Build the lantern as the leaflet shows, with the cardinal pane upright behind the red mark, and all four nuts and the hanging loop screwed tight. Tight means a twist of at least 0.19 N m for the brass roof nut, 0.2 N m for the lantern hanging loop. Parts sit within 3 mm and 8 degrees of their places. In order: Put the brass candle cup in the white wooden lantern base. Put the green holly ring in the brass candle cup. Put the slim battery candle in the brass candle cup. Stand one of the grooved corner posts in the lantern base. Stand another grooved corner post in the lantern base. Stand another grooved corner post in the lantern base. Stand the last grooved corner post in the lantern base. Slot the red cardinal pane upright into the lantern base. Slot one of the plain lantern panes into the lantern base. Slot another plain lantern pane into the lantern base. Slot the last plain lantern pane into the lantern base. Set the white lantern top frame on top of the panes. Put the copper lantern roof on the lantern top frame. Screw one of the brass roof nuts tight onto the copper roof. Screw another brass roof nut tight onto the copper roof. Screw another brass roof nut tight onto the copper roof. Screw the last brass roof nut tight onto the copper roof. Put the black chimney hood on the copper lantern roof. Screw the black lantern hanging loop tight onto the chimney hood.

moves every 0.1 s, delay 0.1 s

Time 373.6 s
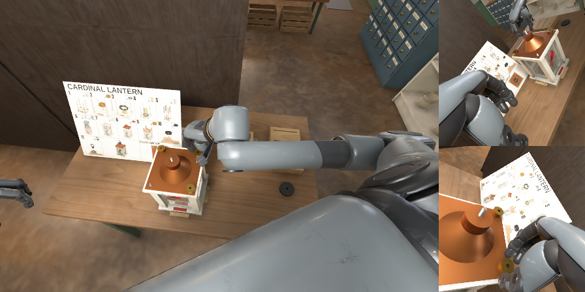C558 R484632330502600500409501541028t517524624i526569625m506569625r487541560e594582306 L390607278499600500439499421044t517484623i526423625m506423625r487460566e386529181 E477557

R500499501500450501500r500500506
R500499502500451501500
R500499502499451500500e480488523
R500498501499450500500
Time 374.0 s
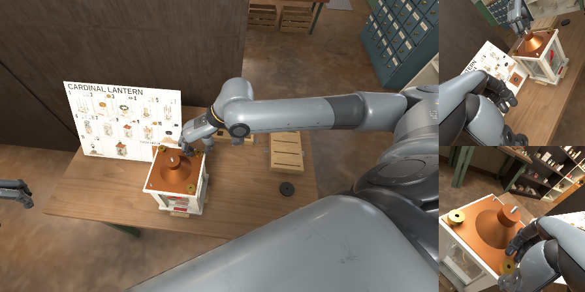C558 R484632331501600501402501478030t517524624i526570625m506570625r487540566e590570316 L390607278499600500439499421044t517484623i526423625m506423625r487460566e386529181 E477557

R500498499499448501500r500500501
R499498499500446501500
R499499500500445500500 L500500500
R499499500500445499500
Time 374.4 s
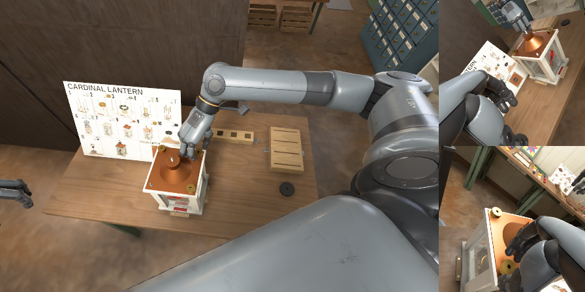C558 R484631331499600501445500416030t517524624i526570625m506570625r487541567e574573325 L390607278499600500439499421044t517484623i526423625m506423625r487460566e386529181 E477557

R499499500500445499500
R500499500500449499500e457496513
R500499500500457499500
R500499500500469499500e476492507
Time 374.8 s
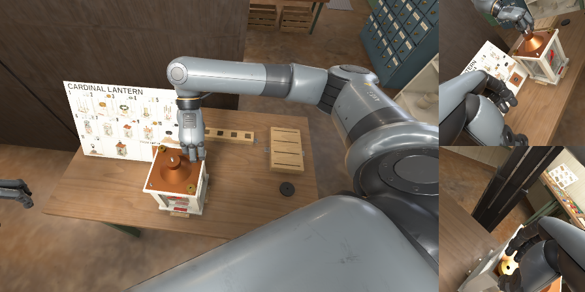C558 R484631331499600500524500403030t517524624i526570625m506570625r487541567e558572330 L390607278499600500439499421044t517484623i526423625m506423625r487460566e386529181 E477557

R500499500500485499500
R501499500500496500500
R501500500 L501499501
hold
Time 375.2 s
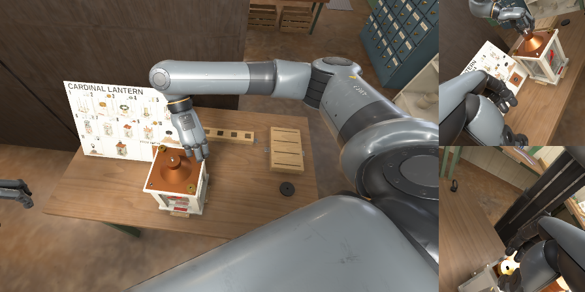C558 R484630331499600500537500407030t517524624i526570625m506570625r487541567e555571331 L390607278499600500439499421044t517484623i526423625m506423625r487460566e386529181 E477557

R500502500t500506500i500495500m500495500
R500506500
R500508500i500495500m500495500
R500505500t500500499i500495500m500495500
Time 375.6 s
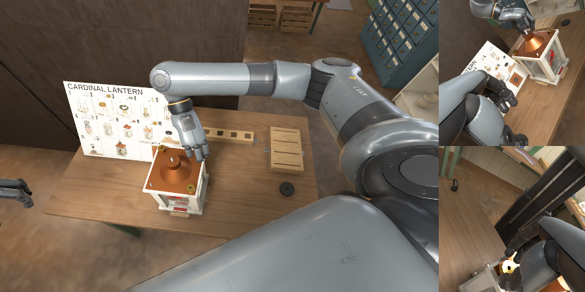C558 R484632331500600500537500407022t517528624i525566625m506566625r487541567e554571331 L390607279499600500439499421044t517484623i526423625m506423625r487460566e386529181 E477557

R500502499500502500500i500495500m500495500
R501501499500503500500i500495500m500497500
R501500500500507500500t500504499i500499499m500499499
R500500501500513500500t501511498i500498499m500497498r500500498
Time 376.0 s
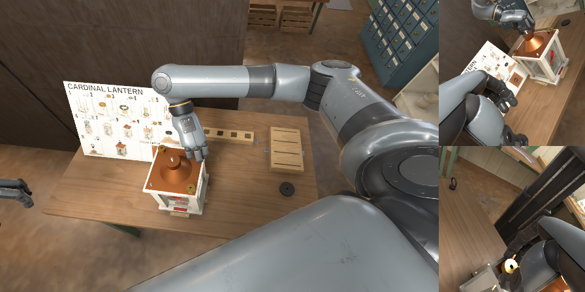C558 R484633331500600500534500406019t517526623i525562625m506563625r487541567e555572331 L390607279499600500439499421044t517484623i526423625m506423625r487460566e386529181 E477557

R500501501500525500500t502516496i500496498m500494497r500500497
R500501500500541500500t502516496i500494498m500492497e532500493
R501501499500552500500t501512497m500493497r500500497
R501501499500555500500t501513497i499493498m500492497r500500497
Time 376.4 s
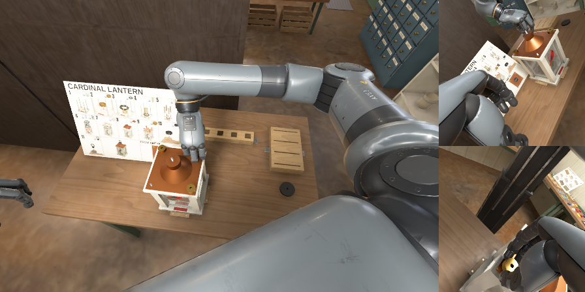C558 R484633331500600500477500403016t517530623i525562624m506563625r487541564e568572327 L390607279499600500439499421044t517484623i526423625m506423625r487460566e386529181 E477557

R500501500500556500500e547493482
R500502501500557500500r500500497
R500502501500555501500t502513496
R500502501501552501500e534498477
